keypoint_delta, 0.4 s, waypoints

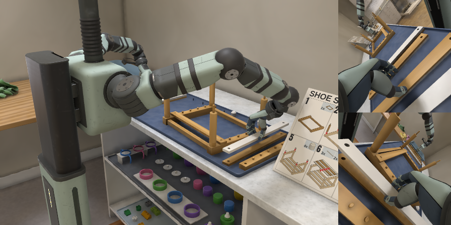R 307 567 1151, -5 100 -2, -64 -2 76, 25, tips 13 20 104, 18 57 105, 3 58 105, -11 58 102. L -140 566 1773, -3 100 -3, -59 1 81, 41, tips 13 -12 104, 18 -66 105, 3 -66 105, -11 -67 102. Base. Camera 634, -1 38 93, 100 2 0

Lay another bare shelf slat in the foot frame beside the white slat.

R516365467479499510519500498t501517496i500490497m500496499r500497499 L500500500503500496498500504t500500500i500500500m500500500r500500500 B500500500
